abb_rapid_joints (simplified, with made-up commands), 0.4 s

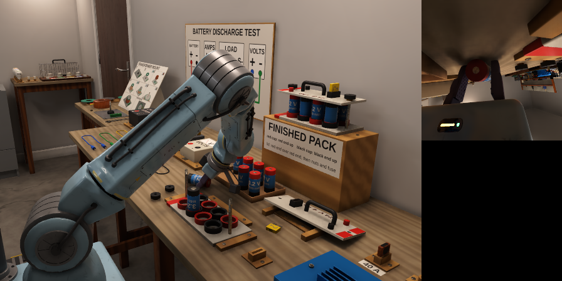R joints 16 47 47 104 -10 52 -115, 495 230 16, -29 50 -82, -87 -50 0, 40. Torso joints 449. Camera -21 -648 467, 51 81 -29, 85 -53 0
MoveAbsJ [15.8,47.4,46.7,104.3,-10.5,52.2,-114.5], v10, fine, tool0;
g_MoveTo 39.5;
Set_torso [449.1];

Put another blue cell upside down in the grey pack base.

MoveAbsJ [10.9,42.8,42.7,106.1,-15.0,49.6,-107.3], v50, fine, tool0;
g_MoveTo 43.9;
